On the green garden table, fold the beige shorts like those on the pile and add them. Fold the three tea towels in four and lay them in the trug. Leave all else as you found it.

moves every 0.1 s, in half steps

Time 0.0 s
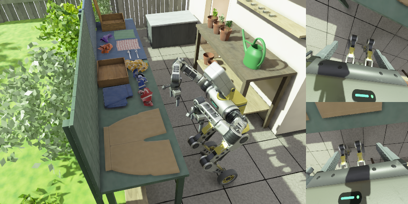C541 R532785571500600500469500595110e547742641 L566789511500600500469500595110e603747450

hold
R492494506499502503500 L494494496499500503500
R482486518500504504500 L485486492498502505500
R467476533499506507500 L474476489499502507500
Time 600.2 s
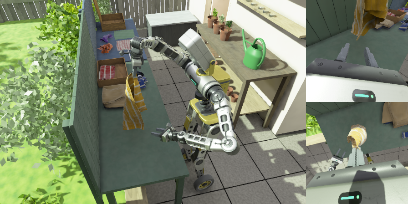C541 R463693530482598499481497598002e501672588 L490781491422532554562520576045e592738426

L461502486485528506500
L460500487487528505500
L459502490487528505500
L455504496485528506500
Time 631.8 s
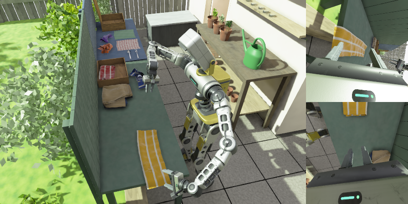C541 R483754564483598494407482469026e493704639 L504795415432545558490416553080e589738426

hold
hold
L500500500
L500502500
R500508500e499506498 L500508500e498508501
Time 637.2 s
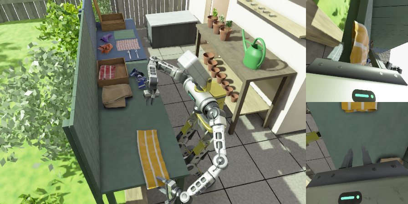C541 R483787564483598494407482469026e493737640 L494830427426528561493407535075e588781429

L493498508503500501500
L494498505503500501500
hold
hold
hold
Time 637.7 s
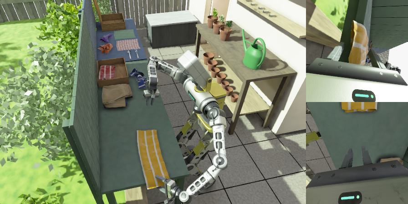C541 R483787564483598494407482469026e493737640 L493830427426527561493406534075e588782430

L500498500500500500489e504506503
L500494500e509506504
L498490501500498500500
L499488498500498500488
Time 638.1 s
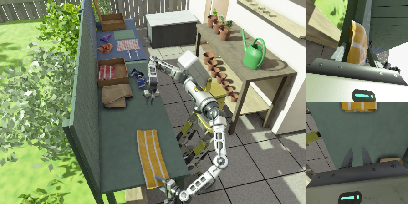C541 R483787564483598494407482469026e493737640 L493829428425527561493406534064e589783430

L501490497
L500490496500500500488
L502490495e505504502
L502492495500500500490e504508503
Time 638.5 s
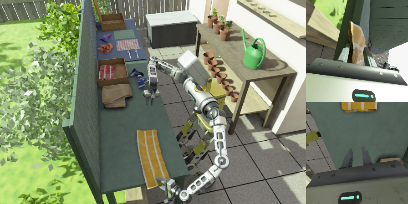C541 R483787564483598494407482469026e493737640 L493826427425527560493406534040e590782430

L502496495e502508504
hold
hold
hold
hold
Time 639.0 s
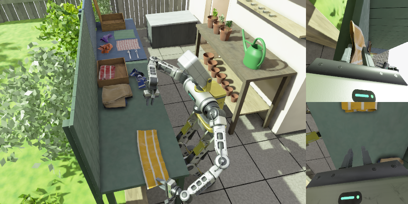C541 R483787564483598494407482469026e493737640 L494826426425527561493406534030e590783430

L499502498501500502488
L499504498501500502478
L500506496
L500506496e496512506
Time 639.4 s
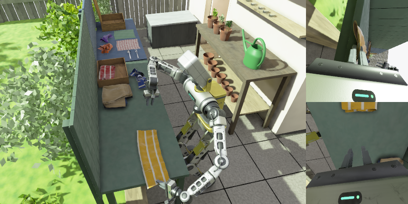C541 R483787564483598494407482469026e493737640 L493827425425526561494406533007e589784430

L501504497e498512505
hold
hold
L500502500500500500495
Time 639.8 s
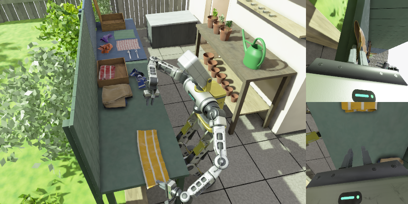C541 R483787564483598494407482469026e493737640 L494827425425526561494406533005e589786431

hold
L501502497
hold
hold
L500502500
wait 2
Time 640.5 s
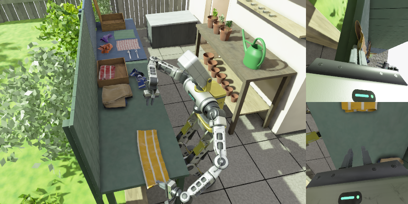C541 R483787564483598494407482469026e493737640 L494827425425526561494406533003e589786431

L500490504495500498500e513500500
L498476510490500498500e525494496
L497458515487500497500e532484492
L495446521485502497500e535470489
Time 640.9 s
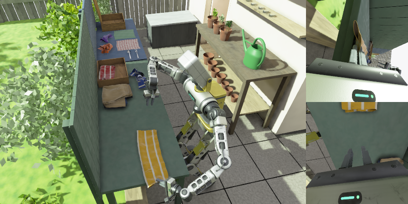C541 R483787564483598494407482469026e493737640 L493822427425531559492408539003e593784430

L495440525482502496500e531464486
L496442527483500498500e528458485
L495444530486500498500
L494444532487500497500
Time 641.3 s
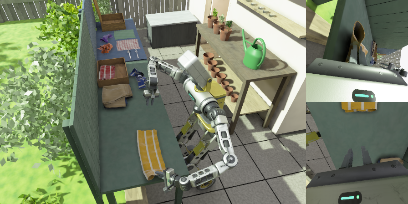C541 R483787564483598494407482469026e493737640 L492810433426540555491414550003e599776427

L493446535487500497500
L494446537487500497500
L494448537487500497500
L492448538487500497500
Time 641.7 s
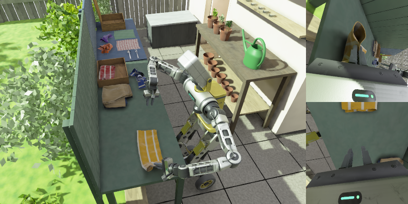C541 R483787564483598494407482469026e493737640 L491798441427546551488419558003e601768426

L492450538487502497500
L492450538487502497500
L492448538490500498500
L493448539
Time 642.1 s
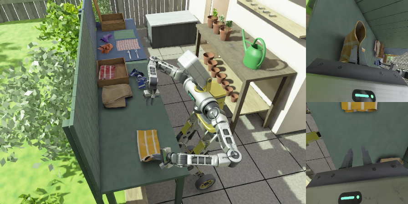C541 R483787564483598494407482469026e493737639 L489787449428552547487425565003e600765425

L492450540497500499500
L492450540496500500500
L492450542496500500500
L492450542495500498500
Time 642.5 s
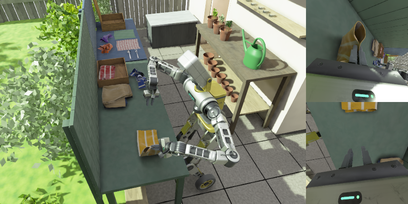C541 R483787564483598494407482469026e493737639 L487776458428553545487427567003e596765424

L491450543495500498500
L491452543496500500500
L492452545496500500500
L492452545496502500500
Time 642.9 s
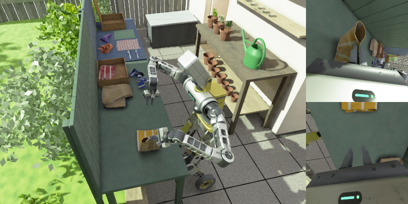C541 R483787564483598494407482469026e493737639 L485765467429556543486429569003e587764425

L491452543496500500500
L492452542497500499500
L493450544
L492450545e451478510
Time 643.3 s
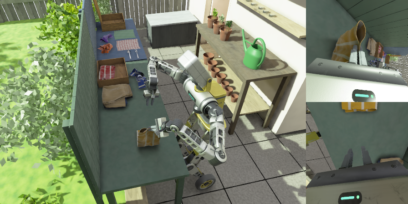C541 R483787564483598494407482469026e493737639 L484755476429557542486431571003e577762426

L490452546e451476510
L492452547
L492452547
L492450545
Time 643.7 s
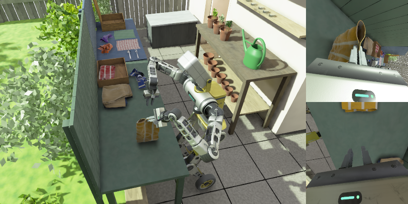C541 R483787564483598494407482469026e493738639 L482744486429557542486431571003e566757429

L490454546
L490452546
L492452545
L492454545498500501500
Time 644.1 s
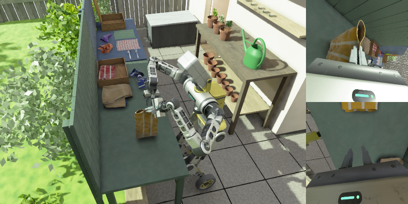C541 R483787564483598494407482469026e493738639 L480734496429557542486431571003e555750433

L492464538
L496474527
L497486513
hold
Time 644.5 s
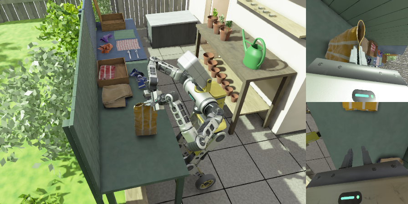C541 R483787564483598494407482469026e493738639 L479728502429557542486431571003e550745437

hold
hold
Re499496498 L502498499e502496499
R500492500e499488498 L500492500e502490499
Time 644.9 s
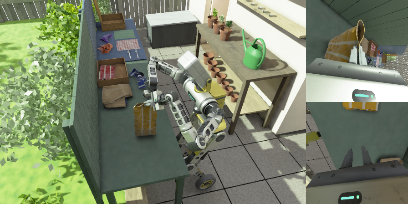C541 R483787564483598494407482469026e493738639 L479728502429557542486431571003e550745437

R500482500e499478498 L500480500e500478500
R500468500e500468500 L500468500e500468500
R500456500e500460500 L500456500e498458501
R500446500e500454500 L500446500e497450504
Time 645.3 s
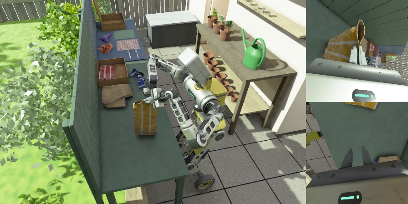C541 R483780564483598494407482469026e493731639 L478721502429557542486431571003e550739437

R500448500e499452498 L500448500e497450504
R500456500e499454498 L500456500e500456500
R500458500e500456500 L500458500e500456500
R500458500e500458500 L500458500e500456500
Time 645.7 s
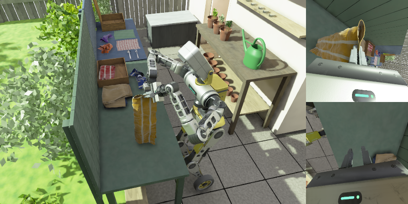C541 R483770564483598494407482469026e493721639 L478711502429557542486431571003e550728438

R500456500e500458500 L500456500e500456500
R500456500e500456500 L500456500e500456500
R500456500e500456500 L500456500e500456500
R500458500e500456500 L503456501e500456500
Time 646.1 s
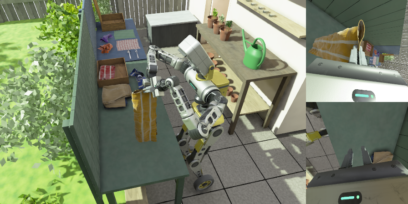C541 R483760564483598494407482469026e493712639 L478701502429557542486431571003e550719438

R500460500e500458500 L500460500e502458499
R500470500e500462500 L500470500e503464496
R500482500e500474500 L500482500e503478496
hold
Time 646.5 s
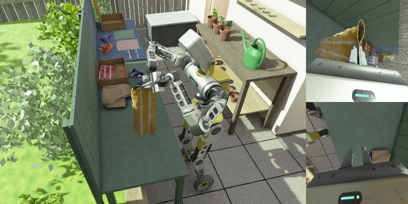C541 R483753564483598494407482469026e493704639 L479694502429557542486431571003e550711437

hold
hold
hold
hold
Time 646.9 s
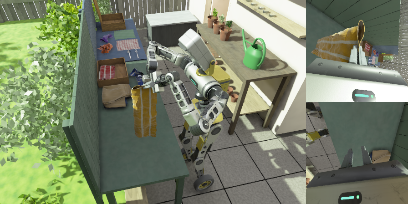C541 R483754564483598494407482469026e493704639 L479694502429557542486431571003e550711437

hold
hold
hold
B500500498
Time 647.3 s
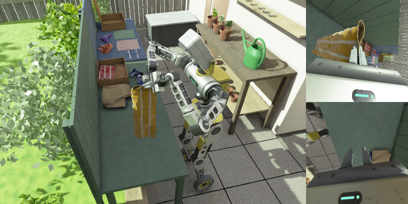C541 R483753564483598494407482469026e493704639 L479694502429557542486431571003e550711437

B500500493
B500500487
B500500480
R501500502 B500500473
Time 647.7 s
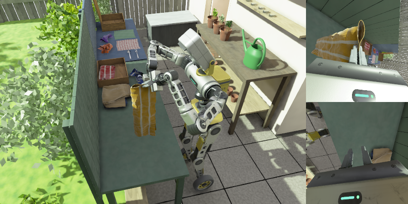C541 R484753568483598495406482472026e496704643 L477694506431557544489431572003e546711439

B500500467
B500500462
B500500456
L499500503 B500500451
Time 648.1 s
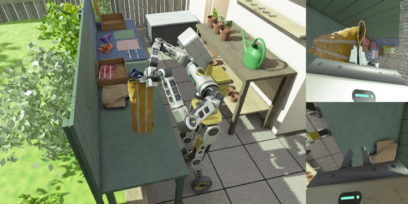C541 R486753580483598497403482483026e507704653 L472694519436557552497431572003e533711444

B500500446
R501500502 B500500441
B500500436
B500500432
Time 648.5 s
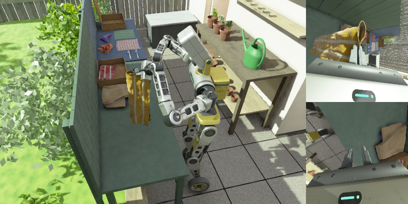C541 R492753597482598500402482500026e526704665 L467694540446557562510431572003e514711455

B500500428
B500500424
B500500422
B500500420
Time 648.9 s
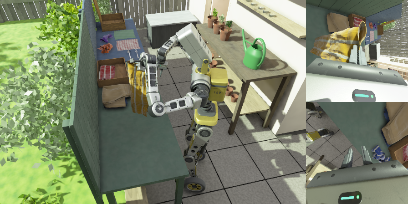C541 R504753617483598504404482523026e552704676 L467694567462557572526431568003e494711474

B500500418
B500500416
B500500415
B500500414
